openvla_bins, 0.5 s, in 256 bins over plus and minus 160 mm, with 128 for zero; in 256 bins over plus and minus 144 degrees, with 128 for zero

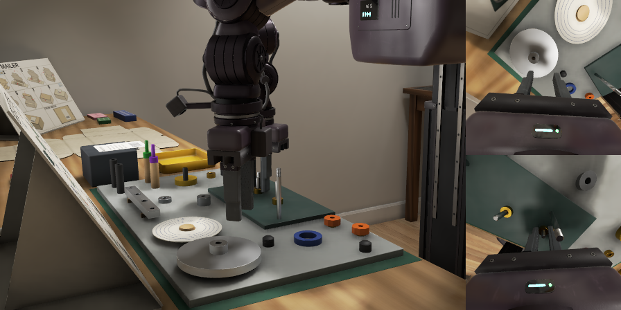R 50 58 1088, 3 97 22, -86 -9 50, 19. L 10 73 787, 3 97 23, 35 -22 91, 41. Base. Camera 342, -3 -97 -23

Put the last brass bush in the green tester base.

127 120 126 128 128 128 78 128 128 128 128 128 128 94 128 128 128
